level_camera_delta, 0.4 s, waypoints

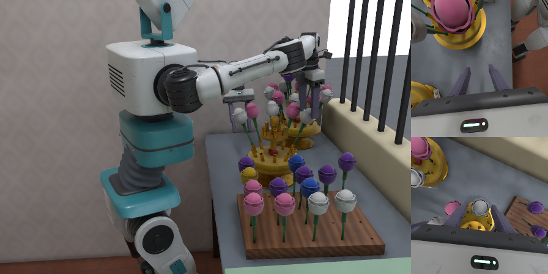R 369 440 1357, 8 99 8, 29 5 -96, 70. L 136 562 1517, 8 91 -41, -98 1 -19, 54. Base. Camera 704, -1 36 93, 100 3 0

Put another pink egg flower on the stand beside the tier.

R507443497497522499500 B500500500
